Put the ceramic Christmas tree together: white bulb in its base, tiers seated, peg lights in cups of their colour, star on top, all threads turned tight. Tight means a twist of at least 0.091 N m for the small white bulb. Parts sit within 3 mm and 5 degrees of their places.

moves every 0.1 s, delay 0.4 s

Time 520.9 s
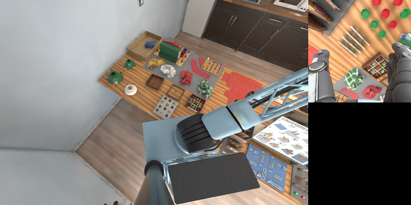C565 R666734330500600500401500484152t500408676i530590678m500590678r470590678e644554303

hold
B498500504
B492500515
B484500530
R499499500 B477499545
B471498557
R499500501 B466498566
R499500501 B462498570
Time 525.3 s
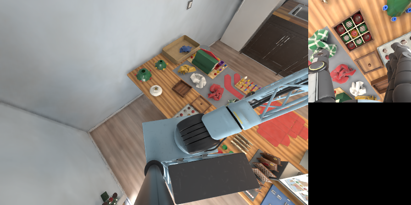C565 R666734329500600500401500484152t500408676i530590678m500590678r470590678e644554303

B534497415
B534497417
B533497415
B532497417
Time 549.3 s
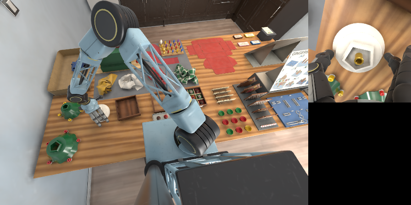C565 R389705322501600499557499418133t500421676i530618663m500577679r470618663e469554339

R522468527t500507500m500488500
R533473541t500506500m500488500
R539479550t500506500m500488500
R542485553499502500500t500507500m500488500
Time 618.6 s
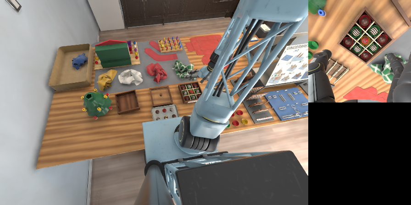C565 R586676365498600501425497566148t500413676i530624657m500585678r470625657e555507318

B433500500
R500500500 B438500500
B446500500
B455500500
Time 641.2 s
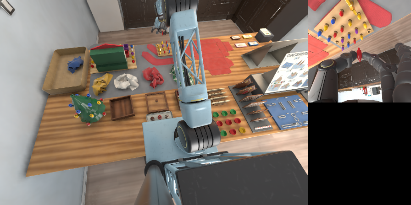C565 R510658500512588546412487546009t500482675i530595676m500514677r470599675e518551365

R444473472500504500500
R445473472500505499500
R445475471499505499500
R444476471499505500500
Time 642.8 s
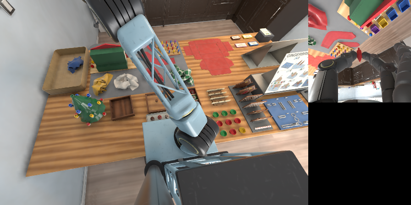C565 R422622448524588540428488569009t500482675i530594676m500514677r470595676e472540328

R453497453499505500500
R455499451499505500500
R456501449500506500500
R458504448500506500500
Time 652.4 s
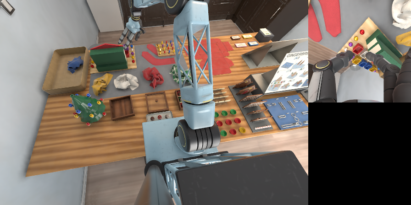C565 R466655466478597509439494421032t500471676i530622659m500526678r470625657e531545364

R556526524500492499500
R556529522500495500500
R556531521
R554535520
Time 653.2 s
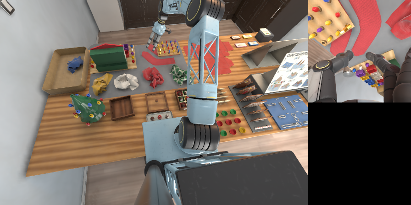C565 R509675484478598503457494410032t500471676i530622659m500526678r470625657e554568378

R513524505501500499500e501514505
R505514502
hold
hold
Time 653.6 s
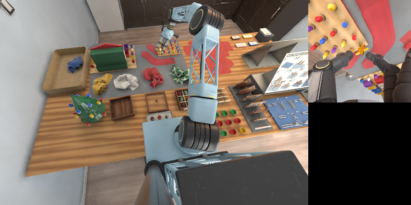C565 R525690490478598503457493410032t500471676i530622659m500526678r470625657e561581383

hold
hold
hold
R499511500t500501500i500502498m500499500
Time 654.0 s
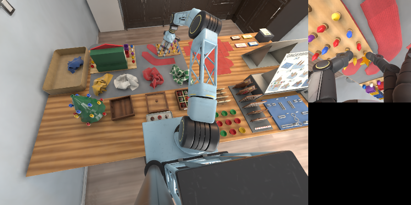C565 R528696491479598504457494410032t500471676i530622659m500526678r470625657e560583383

R499522500t500504500m500495500
R499527500t500508500m500492500
R500520500t500511500i500503497m500489500
R500511499t500501500m500498499
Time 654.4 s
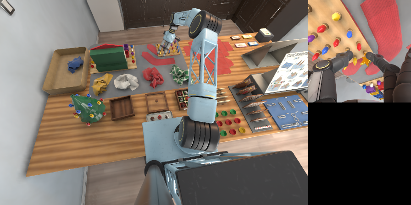C565 R528696491479598504457495410032t500471676i530622659m500526678r470625657e560583384

R500505500t500504499i500502498m500493498r500498502
Rt500501500i500504496m500498500r500499500
Rt500505500i500504496m500497501
Rt500501501m500502501r500501499
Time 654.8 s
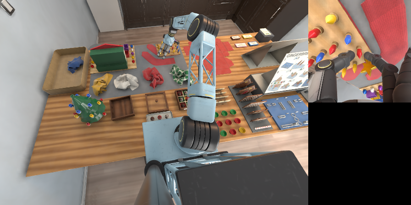C565 R527705491479598504457494410016t500479676i530621660m500518678r470625657e560589385

Rt500502499i500503497m500496498r500502498
Rt500504498i500500499m500489495r500500499
R500492500t500507496i500496503m500485493r500495504
R499478500i500494505m500487495r500493506
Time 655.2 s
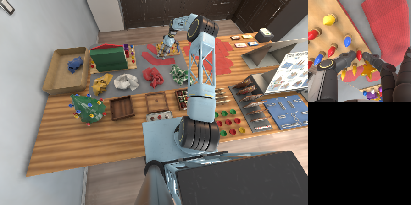C565 R527706491479598504457494410013t500481676i530620661m500516678r470620661e560589385

R496463495t500509497i500495504r500494504
R491453486i500496502r500495503
R483452473i500497502r500496503
R475457461499499500500m500487495r500493504
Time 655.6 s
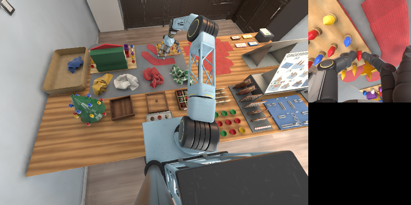C565 R527704491479598504457494410010t500481675i530615666m500514677r470615665e560586384

R469467451499498500500t500508497i500494503r500493504
R466475446i500496503r500497502
R465480443499498500500i500496502r500496502
R465485442i500496502r500496502
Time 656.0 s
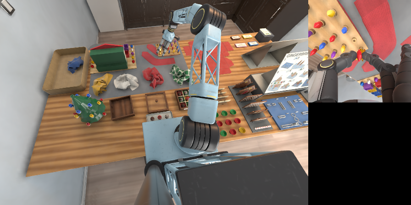C565 R521684481479598504457495410010t500481675i530609669m500514677r470609670e560567377

R465488442499498500500i500501499r500498501e487461471
R465491441499498501500r500498501e485465472
R464492441499498501500r500497501
R464494441499498500500
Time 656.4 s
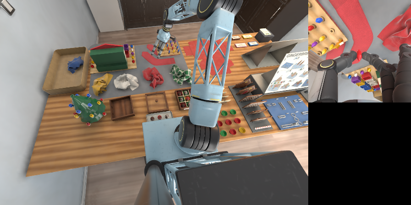C565 R509676462479598504459495409010t500481675i530605672m500514677r470603673e557546365

R464495441499498500500
R464495441499498500500r500497501
R465496442499498500500
R464497442499497500500
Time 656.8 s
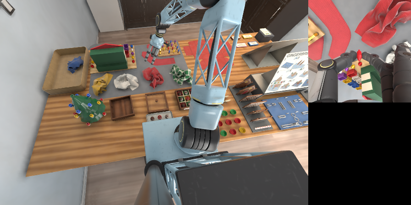C565 R495672438479598504461495408010t500481675i530602674m500514677r470599675e550532353

R463497442
R463497442499498500500
R462498442499498500500
R462499443499498500500
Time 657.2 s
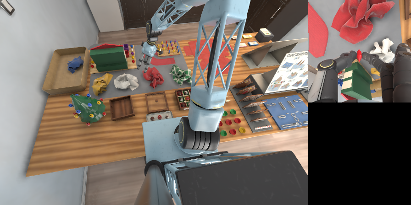C565 R481671414479598503463495407010t500481675i530602674m500514677r470596676e543523343

R461498443499498500500e474488477
R461498443e474489476
R460498443499498500500e474491477
R460499445e474493479
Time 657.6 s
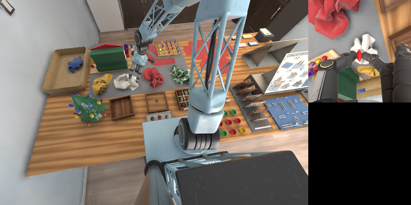C565 R464670388479598502466495406010t500481675i530602674m500514677r470595676e534516333

R459499446499498501500e473494480
R458500446e472496480
R458500447500498500500e473498483
R459502450500498500500e474501485
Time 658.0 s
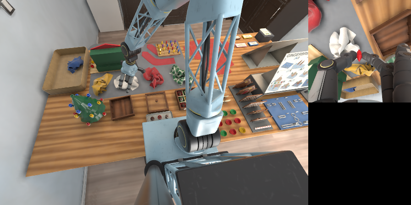C565 R448669365479598502468495405010t500481675i530602674m500514677r470595676e523512323

R459503452e475504491
R457506452499499500500e475508499
R455510452e472513507
R455518454e467519512
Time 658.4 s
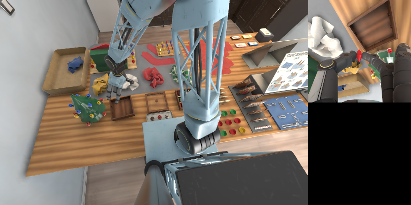C565 R431670344479598501471495405010t500481675i530602674m500514677r470595676e512511315

R459526460e462523512
R469534471e459524507
R481536483
R492532492
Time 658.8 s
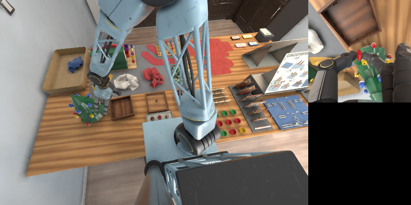C565 R415673327479598501471495404010t500481675i530602674m500514677r470595676e500516316

R498522498
hold
R501502501
hold
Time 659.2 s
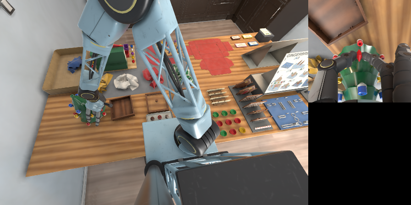C565 R404686316479598500471494404010t500481675i530603674m500514677r470595676e485525318

hold
R499504501
R500507501
R500510500
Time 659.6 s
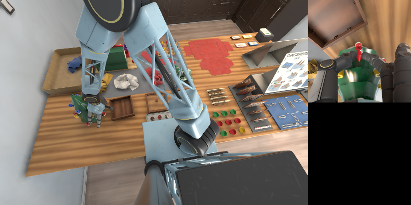C565 R404690316479598500471494404010t500481675i530603674m500514677r470595676e482526318

R501510500
R501510500
R500508500
hold
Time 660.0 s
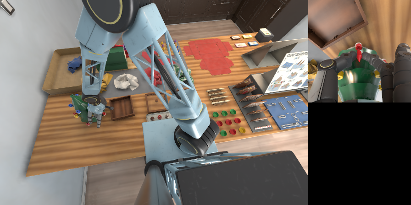C565 R404692316479598500471494404010t500481675i530603674m500514677r470595676e481527318

R500501500
hold
hold
Rt500504499i500503498m500493498
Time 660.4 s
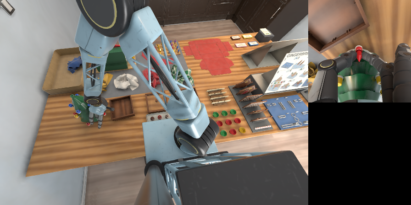C565 R404696316479598500471494404010t500481675i530603674m500514677r470595676e478529318

R501500500500501500500t500501500i500501500m500499500
Rt500499500m500501500
R500500500500501500500
Rt500499500m500500499
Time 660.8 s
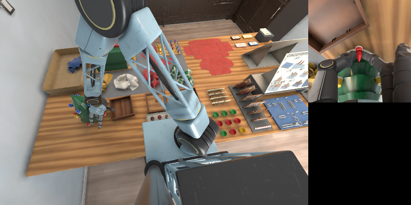C565 R404696316479598500471494404010t500481675i530602674m500514677r470595676e478529317

Rt500498500m500501500r500502499
R500499500t500494500i500505497m500506500r500507497
R501496500t500489500i500513491m500511500r500516491
R505487501t500492500i500512492m500509500r500517490
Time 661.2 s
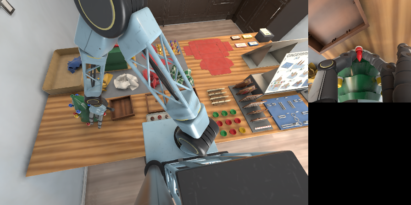C565 R404696316479598501470494405013t500480675i530603673m500516678r470595676e478529317

R511477504t500496500i500509493r500516489
R523472513i500509493m500502501r500514490
R535473522i500508493r500511492e541478504
R545479533500502500500i500508493r500508494e540478499
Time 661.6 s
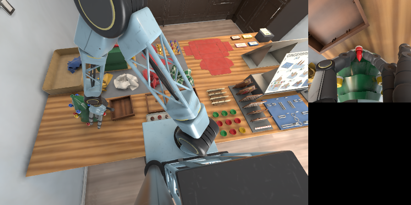C565 R404695316479598501470494405026t500474676i530610669m500523677r470605671e480527317

R549484539500504500500e537480498
R550490544500507500500i500505496e536486503
R549492546499510500500e537490509
R547494548499513500500
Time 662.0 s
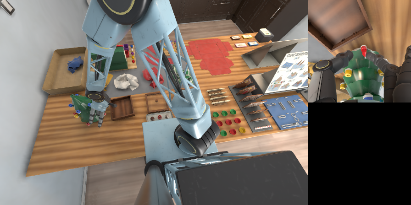C565 R414684322479598501470494405032t500471676i530621661m500527678r470622659e495519317

R546495549500514500500
R544497551500515500500
R543498551500515500500
R542499552500516501500
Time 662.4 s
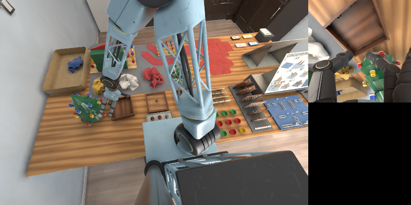C565 R434680340478598503460493409032t500471676i530624658m500527678r470625657e510514320

R541500553500516501500
R540500554500517500500
R540501554501517500500
R538500554501518501500
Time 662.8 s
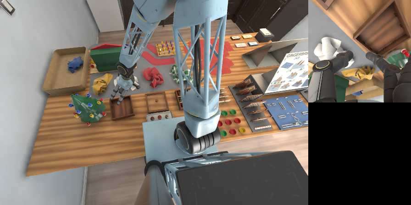C565 R452679360478597507442493419032t500471676i530625657m500527678r470625657e522514326

R538501554501518501500
R537501556500518500500
R536502556501518500500
R535503556501518501500
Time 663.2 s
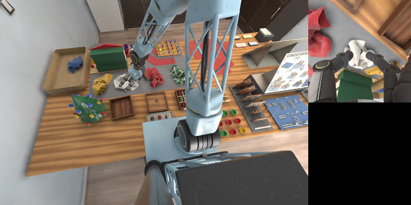C565 R468679382479597512424492435032t500471676i530625657m500527678r470625657e531516332

R536503556501518501500
R536503556501518501500e503513518
R535503557501518500500e500514518
R534503557501517500500e501517519
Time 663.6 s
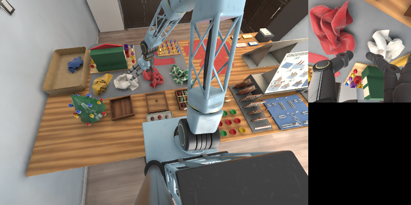C565 R483680405482597517411491456032t500471676i530625657m500527678r470625657e537520339

R535504557501517500500e502519521
R535504557502517500500
R534504556502517500500
R534505556501516501500
